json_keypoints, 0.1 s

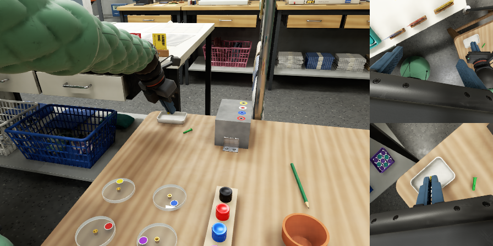R 844 -354 41, 44 10 -89, 22 -98 0, 4. L 865 -96 356, 0 0 -100, 0 -100 0, 110. Camera 444 -994 407, 51 71 -49, 81 -59 -3
{"right": {"points": [791.5, -366.1, 148.8, 841.1, -342.4, 41.5, 846.4, -365.7, 41.5]}, "left": {"points": [865.2, -95.9, 475.7, 865.1, -160.6, 355.6, 865.0, -30.6, 355.9]}}

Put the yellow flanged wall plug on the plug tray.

{"right": {"points": [791.6, -366.4, 137.0, 841.7, -344.6, 29.7, 846.2, -364.1, 29.7]}, "left": {"points": [865.2, -96.1, 475.7, 865.1, -160.8, 355.5, 865.0, -30.8, 355.8]}}
